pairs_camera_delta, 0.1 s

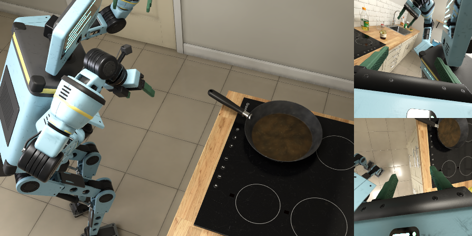R -117 -76 1444, 43 34 84, 89 -2 -45, 77. L -165 -403 1704, -7 82 -56, -100 -9 -1, 110. Camera 1438, -5 -62 -78

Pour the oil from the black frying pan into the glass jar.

R: position x=+38 y=-3 z=+25 rotation rx=+2.2 ry=+10.2 rz=+10.9 grip=-5 | L: position x=+1 y=+0 z=+0
